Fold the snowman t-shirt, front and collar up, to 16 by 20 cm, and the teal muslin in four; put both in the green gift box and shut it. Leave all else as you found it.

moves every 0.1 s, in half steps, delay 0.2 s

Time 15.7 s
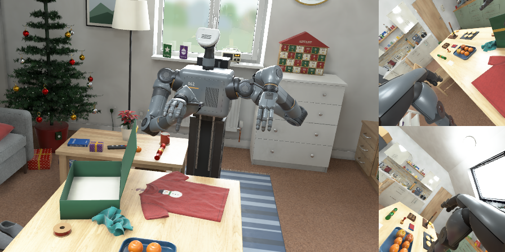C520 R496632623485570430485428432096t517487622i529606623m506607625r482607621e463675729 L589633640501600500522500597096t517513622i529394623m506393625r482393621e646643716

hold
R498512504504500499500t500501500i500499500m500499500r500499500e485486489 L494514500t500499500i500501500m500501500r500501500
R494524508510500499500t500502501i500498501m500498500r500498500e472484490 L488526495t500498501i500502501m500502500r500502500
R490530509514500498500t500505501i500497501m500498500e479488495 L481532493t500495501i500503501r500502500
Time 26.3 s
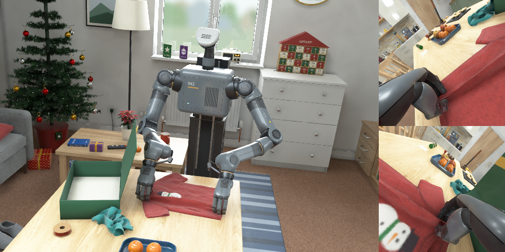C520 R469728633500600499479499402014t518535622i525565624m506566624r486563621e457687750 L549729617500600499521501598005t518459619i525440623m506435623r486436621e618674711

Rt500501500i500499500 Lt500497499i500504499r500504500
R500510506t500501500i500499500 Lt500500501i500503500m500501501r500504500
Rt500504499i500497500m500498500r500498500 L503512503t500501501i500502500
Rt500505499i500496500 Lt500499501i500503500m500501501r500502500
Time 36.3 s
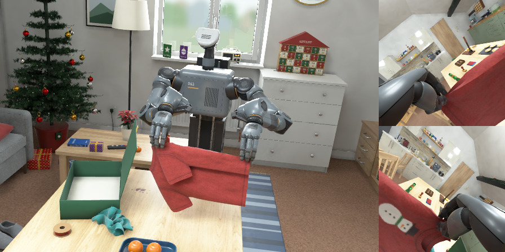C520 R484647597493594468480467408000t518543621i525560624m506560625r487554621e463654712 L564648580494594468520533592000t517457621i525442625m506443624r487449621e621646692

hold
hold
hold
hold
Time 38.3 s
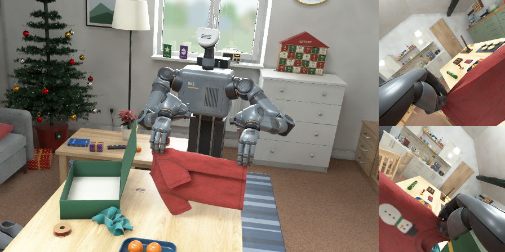C520 R484658606493594468481467408000t518543621i525560624m506560625r487554621e459665721 L564658589494594467520533592000t517457621i525442625m506443624r487449621e628652700

R501536537 L502536536
R502536538 L502538538500500503500
R501536540499500501500 L502538541
R501538540 L502538541499500501500
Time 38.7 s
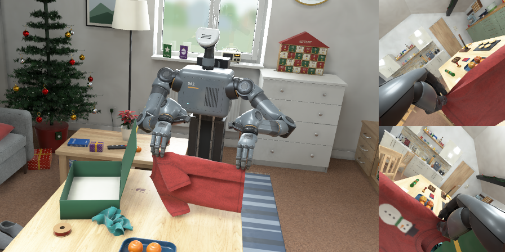C520 R484665613493594468481467408000t518543621i525560624m506560625r487554621e457672728 L564666597494594467520533592000t517457621i525442625m506443624r487449621e631656706

R500540543497500500500 L502540541
R500542543 L502542541497500500500
R500542543 L502542544
R502542544499500501500 L503544546
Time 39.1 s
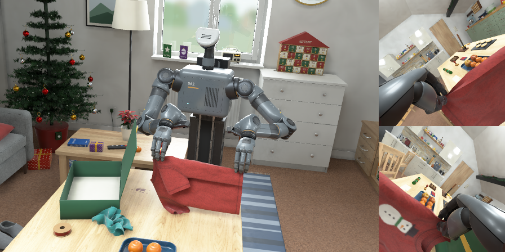C520 R484674621493594466480465408000t518543621i525560624m506560625r487554621e455679737 L564674605493594466519535592000t517457621i525442625m506443624r487449621e634661713

R503544546 L503544546499500501500
R502542544497500500500e490514531 L502542544e496520517
R500542545497500500500 L503542546497500500500e495518518
R500542545499500501500 L503542546e493520519
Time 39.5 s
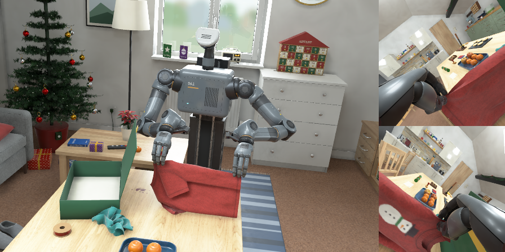C520 R484684632492593465481464409000t518543621i525560624m506560625r487554621e453685748 L564685615492593464519536591000t517457621i525442625m506443624r487449621e637666722

R502544547499500501500 L503544546499498501500e492522521
R502544547496500501500 L503544546497498503500
R502544547 L502544547496500501500
R500544545497500500500 L502544547
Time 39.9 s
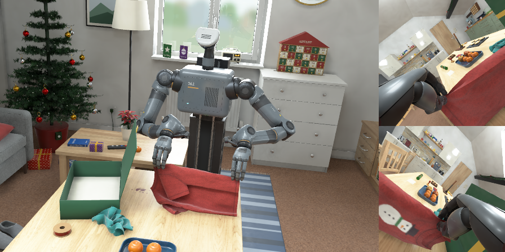C520 R484692640492593463481462409000t518543621i525560624m506560625r487554621e452689760 L565693623492592463519538591000t517457621i525442625m506443624r487449621e638670733

R500542545496500501500 L503544546497500500500
R502542544 L502542544496500501500
R502544544496500501500 L502542544496500501500
R502542544496500501500 L502542544496500501500
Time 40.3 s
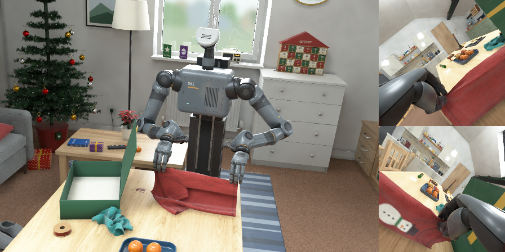C520 R484701649491591460481459411000t518543621i525560624m506560625r487554621e451691772 L565702633492591460519541589000t517457621i525442625m506443624r487449621e637674744

R500540545496500501500 L502540544496500501500
R500536543496500501500e493498522 L503538543496500501500e485516522
R500536543496500501500 L502536541496500501500e485514519
R500534543 L502534541496500501500
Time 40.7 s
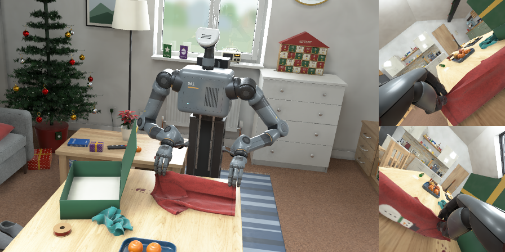C520 R484710658491590458481457412000t518543621i525560624m506560625r487554621e451691783 L565710642491590457519544588000t517457621i525441625m506443624r487449621e635677756

R501532540497500500500 L502532541496500501500
R501528540496500501500 L502530541
R501528540496500501500 L502526538496500501500
R501526540496500501500 L502524538
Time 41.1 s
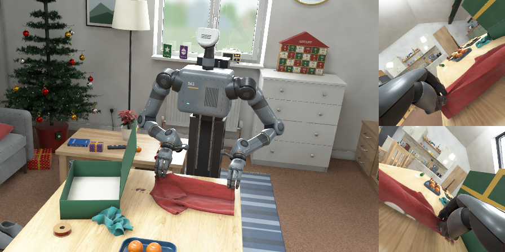C520 R485717667490589455481454413000t518543621i525560624m506560625r487554621e451690793 L565717650491589455519546587000t517457621i525441625m506443624r487449621e632679767

R501524537 L502524538496500501500
R501522537497500500500 L504522537e482508513
R501518534496500501500 L504520534497500503500e485506511
R501518534496500501500 L502518533496500501500e482508510
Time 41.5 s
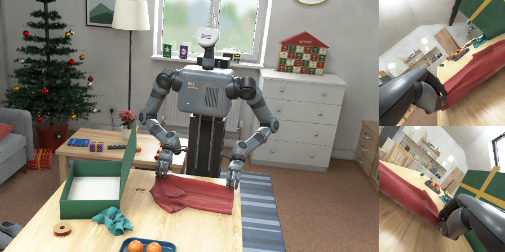C520 R485722674489588453482452414000t518543621i525560624m506560625r487554621e452688802 L565722658490587452518549585000t517457621i525441625m506443624r487449621e627679779

R500518533 L502518533
R500514530497500500500 L503516530499500501500
R500508518 L502510520499500501500
hold
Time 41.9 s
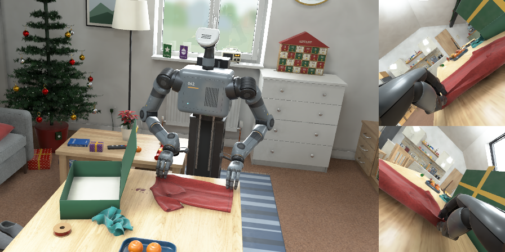C520 R485725681489586451482450415000t518543621i525560624m506560625r487554621e452686808 L566726665490587451518550585000t517457621i525441625m506443624r487449621e622678787

hold
hold
L501504504
hold
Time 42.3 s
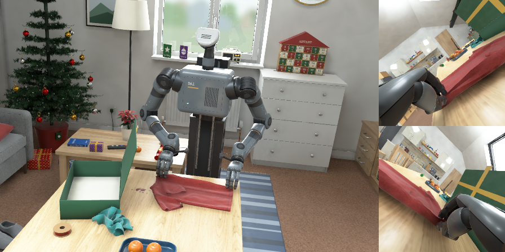C520 R485726682489586450482449416000t518543621i525560624m506560625r487554621e452686808 L566726666490586451518550584000t517457621i525441625m506443624r487449621e621678788

hold
R499504501
hold
hold
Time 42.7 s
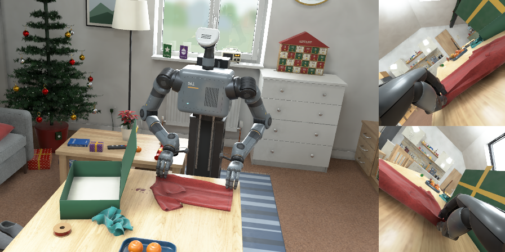C520 R485726682489586450482449416000t518543621i525560624m506560625r487554621e452686808 L566726666490586451518550584000t517457621i525441625m506443624r487449621e621678788

hold
R500500506t503520491i499484494m500491496 L501500504t503479490i499518493m500507497r500499500
R500498506t501508497i499491497m500495498r500503500 L501498504t501490496i499511496m500503498r500496500
R500498503t500491501i500501499m500502499r499508500 L501498504499500501500t500508501i500498499m500495500r499490500
R500498503t499490502i500501500m500501499r499507500 L501498504t500509502i500499499m500497500r499493500
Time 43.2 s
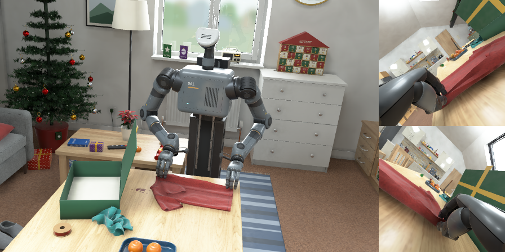C520 R485725682489586450482449416001t518543621i525560625m506560625r487555621e452686808 L566726666490586451518551584000t517457622i525442625m506443624r487447621e621678788

R500496503t499483502i501508500m500507499r499508500 L501498504t500515502i501493500m500492501r499492500
R500496503t499490502i500504501m500503501r500504500 L501498504t500508502i500496501m500497501r500496500
R500498503t500491501i501507501m500507501r499508500 L501498504t500509500i501493500m500493500r499492500
R500498506t500494500i501506500m500506500r499507500 L500498506t500508500i501492500m500493500r499491500
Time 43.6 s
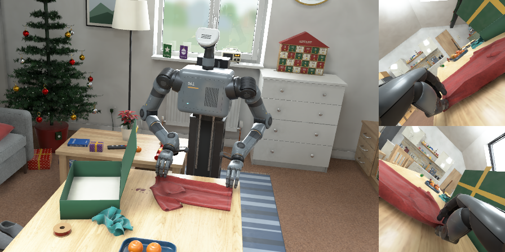C520 R485724682489586450482449416020t517529623i525565624m506565624r486564621e452686808 L566724666489586450518551584016t517470624i525437625m506437625r486438621e621678788

R501496507 L500498508i501493500m500493500
R501494507 L501496510
R501492510r500501500 L502492511i500499500
R499486514 L502488514
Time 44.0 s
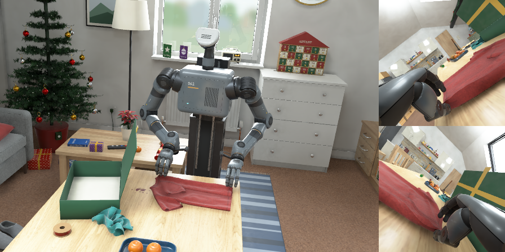C520 R485723683489586450482449416031t517523624i526570624m506570624r485570621e451685809 L566723667490586450518551584030t517477624i526430625m506430625r485429621e622677789

R501480516e491502487 L502482517
R501476516e489502485 L500476518
R501472516 L502472517
R501472513 L502472514
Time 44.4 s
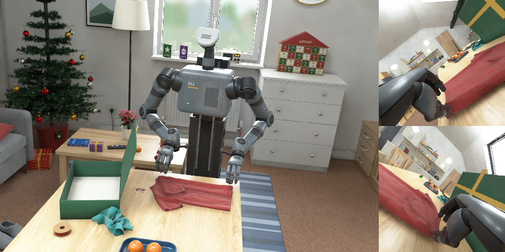C520 R485717686489586450482449416031t517523623i526571624m506571624r485571621e450684811 L566718669489586450518551584031t517477624i526429625m506429625r485429621e625674790

R501482507 L502484509
R501496504
hold
L501502504
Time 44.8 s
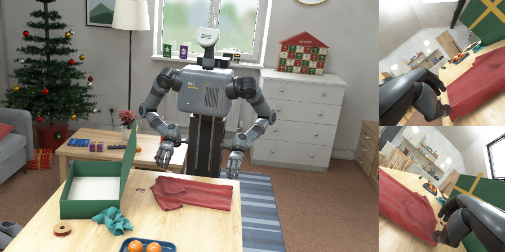C520 R485714687489586450482449416031t517523623i526571624m506571624r485571621e450683812 L566714670489586450518551584031t517477624i526429625m506429625r485429621e627672791

R500502503 L500500503
R499492496504500499500 L502492496504500499500
R498480489510500499500t500499500i500501500m500501500r500501500 L502484485509500498500i500499500m500499500r500499500
R498472480514500498500 L503480479514500498500
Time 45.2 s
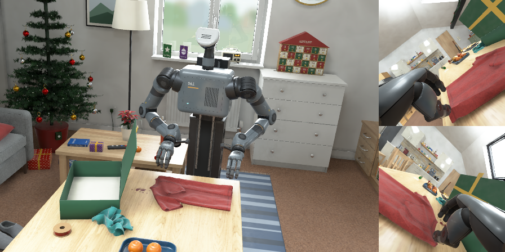C520 R485713686490587451482450415031t517523623i526571624m506571624r485571621e450683812 L566713670490587451518550585031t517477624i526429625m506429625r485429621e629672789

R498470477516500497500m500501500r500501500 L503476476516500497500t500501500i500499500r500499500
R498464477516500497500r500501500 L501470475516500497500
R497462476519502497500t500499500i500501500m500501500r500501500 L502466472519500497500t500502500i500499500m500499500r500499500
R497460473520502495500e499524399 L502464469520500495500
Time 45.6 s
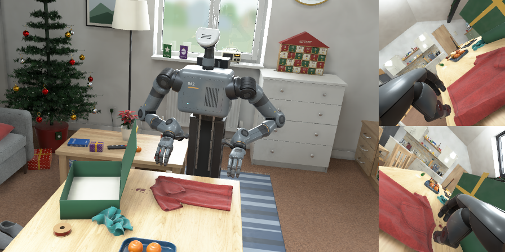C520 R484705681492593463481463409033t516522623i526572624m506572624r485572621e449687803 L566706663492593463519538591033t517478624i526428625m506428625r485428621e638671773

R499458472520500495500t500498500i500502500m500502500r500501500 L500464467520500495500i500499500m500499500r500499500
R497456470521498497500i500501500 L502464466520500495500i500499500m500499500r500499500
R497456470521500497500i500501500r500502500 L502464466522500494500t500501500i500499500m500499500r500499500
R499456472520500495500r500501500 L502466469520500495500i500499500r500499500
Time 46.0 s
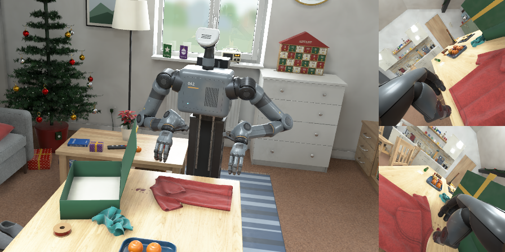C520 R484695674495598479480478404037t516520623i526573624m506574624r485573621e449690785 L567698655496597478520523595035t517479624i526427625m506427625r485427621e643669754

R499460474519500497500t500499500i500501500m500501500r500501500 L503468470520500495500t500502500i500499500m500499500r500499500
R498464477517500498500 L504470472519500497500t500501500i500499500r500499500e487486404
R497468479516500497500t500499500i500501500r500501500 L501472475516500497500t500501500i500499500m500499500r500499500
R500472482513500496500 L501476477514500498500
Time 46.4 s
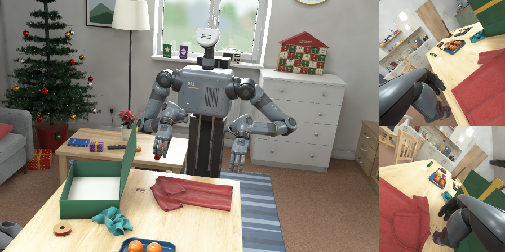C520 R483686668498600493480493402038t516520623i526574624m506574624r485574621e453691767 L567690648499600492521508598038t517481624i526426625m506426625r485426621e643666738

R501478486511500498500 L501482483511500498500
R500486494 L503488492
R500496500
L501502504500500500500
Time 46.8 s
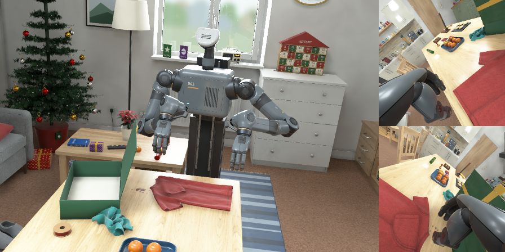C520 R483682666500600500480500402039t516519623i526575624m506575624r485575621e455689756 L567687645500600499521501598038t517481624i526426625m506425625r485425621e642663729

L501502504
hold
hold
hold
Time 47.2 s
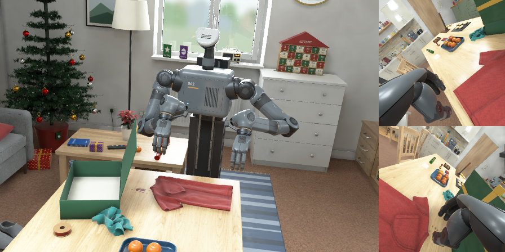C520 R483682666500600499480499402039t516519623i526575624m506575624r485575621e455689756 L567687645501600499521501598038t517481624i526426625m506425625r485425621e642663729

R505508488 L497504497
R509512471t501500500r500499500 L493508490500498500500t500499500i500501500m500501500r500501500
R512516460500498500500i500499500m500499500 L491512484
R512520457t500501500 L490516482501498501500r500502500
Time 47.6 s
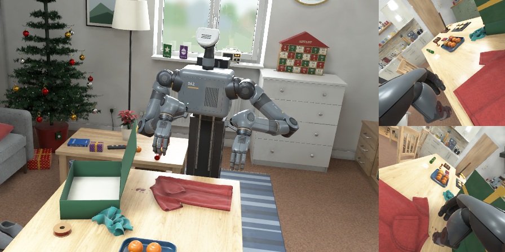C520 R484683662500600499480499402039t516519623i526575624m506575624r485575621e456688754 L566687644501600499520501598038t517481624i526426625m506426625r485425621e641664727

R515524454500498500500t500504500i500498500r500499500 L490518482501496501500t500495499i500503499m500502499
R515526454500496500500t500501500m500499500r500499500 L490520482t500498500i500502500m500502500r500502500
R517530453t500503500 L488524481499498501500t500497500i500502500
R515534451499498499500t500499500i500499500m500499500r500499500 L488528481499498501500t500500501m500502500
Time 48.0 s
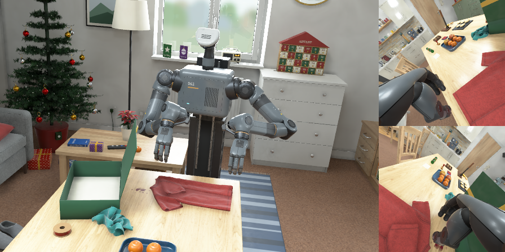C520 R487688652500600500482500402035t517522623i526573624m506574624r485574621e457687748 L564691639500600500518500598033t517477623i526428624m506428624r485427621e637666723

R515538451499498499500t500503500i500499500 L488532481t500498500i500501500m500501500r500501500
R515540451500498500500t500499500m500499500r500499500 L488534481500498500500t500494499i500504499m500502499r500501500
R514542455t500503500i500499500e508478458 L491538484500496500500t500499500i500501500m500501500
R514544458497498500500t500499500e498474459 L491540484t500501500i500499500m500500501r500501500
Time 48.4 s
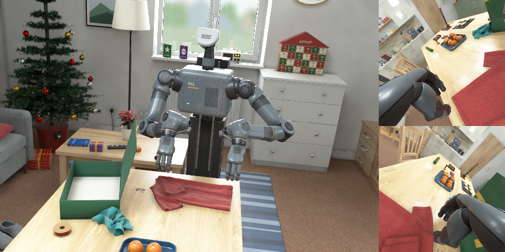C520 R490696640500600501483501401033t517523623i526572624m506573624r485573621e460684742 L561697634500600500517500599029t517475623i526430624m506429624r485429621e634668721

R512546462497498500500e501474462 L492540485i500499501m500500501
R512548465e509476462 L492542488
R510548469e502472460 L495542491m500501499
R510546472e502472460 L495544494
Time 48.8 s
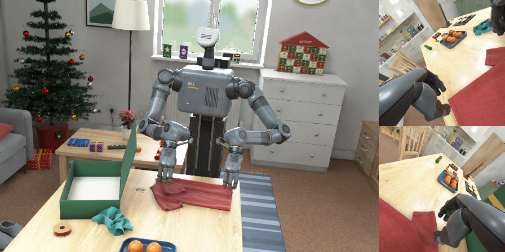C520 R493706630500600501484501401033t517522623i526571624m506572624r485572621e460681737 L559706630500600500516500599030t517476623i526430625m506430625r485430621e630671720

R506548476e509478465 L495546494
R507548481e510478467 L496548496
R507546483e508474466 L497548497
R505544488e515478468 L499546499
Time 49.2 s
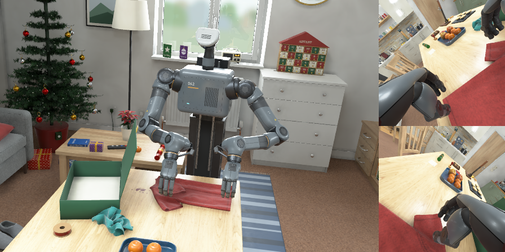C520 R495717623500600500484500401033t517522623i526571624m506572624r485572621e460678733 L557717628500600500516500599029t517476623i526430625m506430624r485430621e627674720

R503540492e521484473 L500542500
R504534496e519482473 L500536500
R501520499e513480475 L500522503
R500506503e513484478
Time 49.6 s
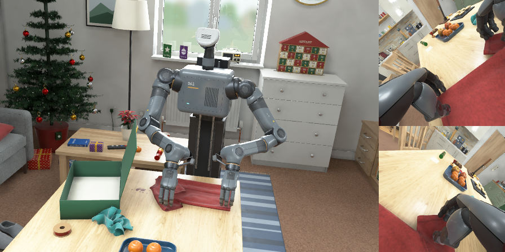C520 R496725621500600500484500401033t517522623i526571624m506572624r485572621e460676731 L557725627500600500516500599029t517476623i526430625m506430624r485430621e625676721

Re514488480
hold
hold
L501502501
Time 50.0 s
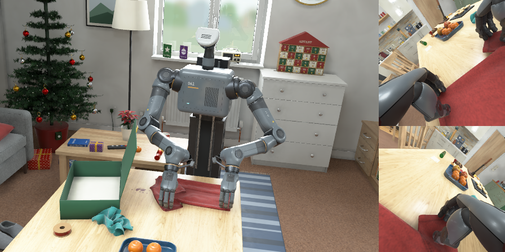C520 R496726621500600500484500401033t517522623i526571624m506572624r485572621e460676731 L557726627500600500516500599029t517476623i526430625m506430624r485430621e625676721

hold
R503500503
hold
hold
hold
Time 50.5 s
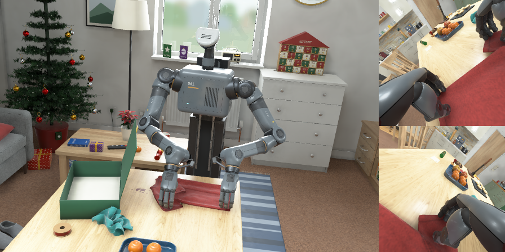C520 R496726621500600500484500401033t517522623i526571624m506572624r485572621e460676730 L557726627500600500516500599029t517476623i526430625m506430624r485430621e625676721

R498502504
R498504504 L501504504
R500506506 L501508504
R501508504 L500510503
R501508504 L501508501
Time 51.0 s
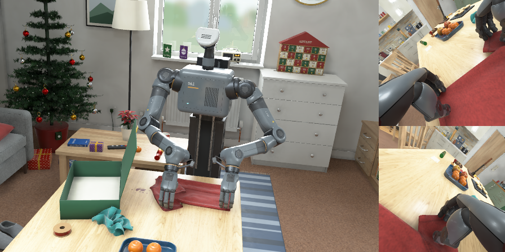C520 R496726621500600500484500401033t517522623i526571624m506572624r485572621e460676731 L557727627500600500516500599029t517476623i526430625m506430624r485430621e625676721

R501506504 L501508501
R501506504 L501508504
R501508504i500501500 L501508504
L501508501
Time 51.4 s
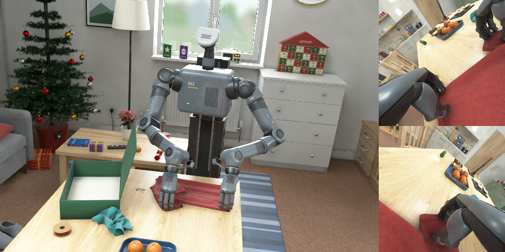C520 R496727621500600500484500401033t517522623i526571624m506572624r485572621e461676731 L557728627500600500516500599029t517476623i526430625m506430624r485430621e624677721

L501510501
R501508504
Ri500501501m500500501 Li500499500m500499501
R500510503
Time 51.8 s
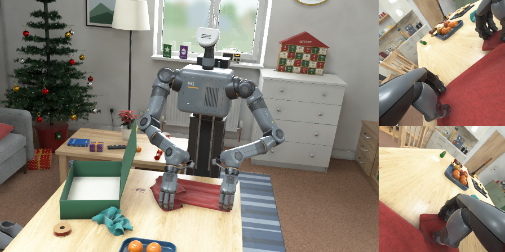C520 R496727621500600499484499401033t517522623i526571625m506572625r485572621e461676731 L557729627500600500516501599029t517476623i526430625m506430625r485430621e624677721

Rr500500499
R501510504t500502500i500499500m500499500r500496500 L501510504t500499500i500502500m500501500r500504500
R501510507t501509499i500495499m500497499r501494500 Lt501494499i500504499r501507500
Rt501516497i499491498m500495499 L503512506t501487497i499508498m500504499
R501510510t502522494i499488497m500493498r500496500 L504510507t502480495i499511497m500506498
Rt502521493i499487497m500493498r500497500 L504510507t502477492i499513496m500507498
R500508508t501513496m500494499r500496500 L504508507t502484494i499510497m500506499r500502500
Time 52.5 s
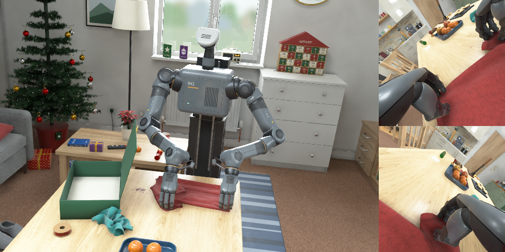C520 R496728621500600499484499401018t517532622i525565623m506568624r486566621e460677731 L557729628500600500516501599017t517468622i525436623m506433624r486436621e624677722

R501506510m500496500r500496500 L502506509t501490496i499508498m500505499r500503500
R501508510t500504499m500497500r500496500 L502508509t501493498m500503500r500503500
R500510508t501505499i499494499m500497500r500496500 Lt501491497i499509498m500503500r500503500
R501510510t500503499 L501508507t501492498m500503500r500503500
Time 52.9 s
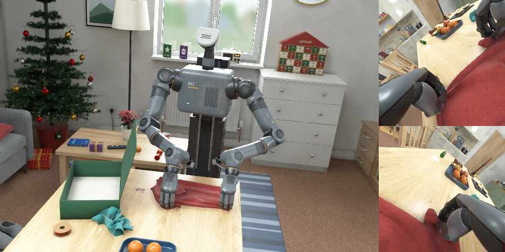C520 R496728622500600499484499401000t518544619i525559623m506561623r486561621e460677732 L557729628500600499516501599000t518456619i525441622m506440622r486439621e625677723

R499510511t501506498i499493498m500497500r500497500 L502510509t501491497i499510497m500504499r500503500
R499512511t501506498r500497500 Lt501492497i499509497r500503500
Rt501509497i499491497m500496499 L502512509t501490497i499511497m500504500r500503500
R501510510 L502512509
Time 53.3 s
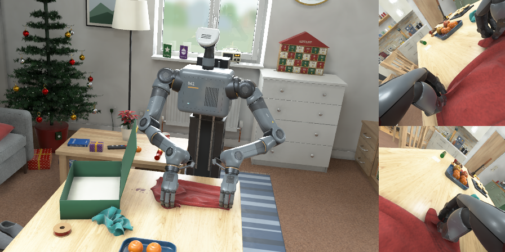C520 R496728623500600499484499401000t518543620i525559623m506559623r486558621e460678733 L557729629499600499516501599000t518456619i525441623m506442623r486442621e625677723

R499510511t502516493i499487495m500495498 L504512510t502484493i499514495m500505498
Rt502517492i499485495m500495498r500499500 Li499515495m500506498r500502500
R500512508t502517492m500494498 L505512509t503482491i499517493m500507497r500502500
R501512510t502518491i499484494r500499500 L505512509
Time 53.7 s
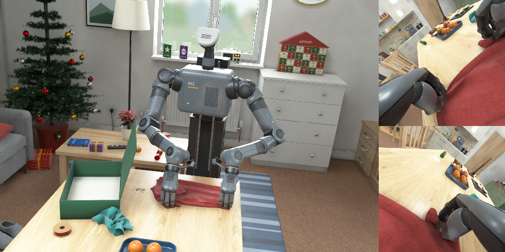C520 R496728624500600499484499401000t518544620i525559623m506557623r487556621e460678733 L557729630499600499516501599000t518456620i525442624m506443623r487445621e625677724

Ri499484494m500494498r500498500 L504512507t503481491i499517493m500507497r500502500
R500512508t503519491i499483494
hold
R500512506t503520490m500494497r500499500 Lt503480490i499518493m500507497
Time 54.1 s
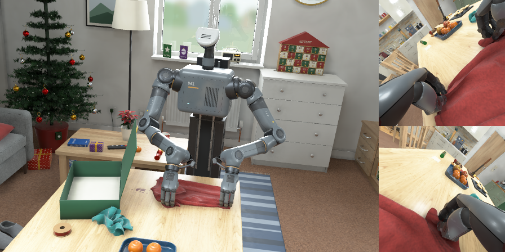C520 R496728624500600499484499401000t518544620i525558624m506556623r487554621e459678734 L557729630499600499516501599000t517456620i525442624m506443623r487447621e626677724

R500512506i499483493m500493497r500499500
Rt503521490
Rr500499500 L503512506m500508497
R501508507 L503508506500500500500r500501500
R501498510499500501500i499482493m500493497r500499500 L503502506497500500500
R499490511494500503500 L504496507494500500500i499518493
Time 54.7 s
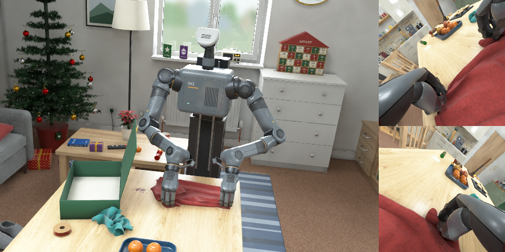C520 R496728624500600499484499401000t518544621i525558624m506556623r487553621e459678734 L557729631499600499516501599000t517456620i524442624m506444624r487448621e626677725

R501482513491500502500 L502490509491500502500t503479490
R502478511490500501500r500499500 L502486509489500502500
R502480514489498502500t503522489m500493497 L502486509489500502500i499518492m500508496r500501500
R502480514489498502500 L502488509489498502500
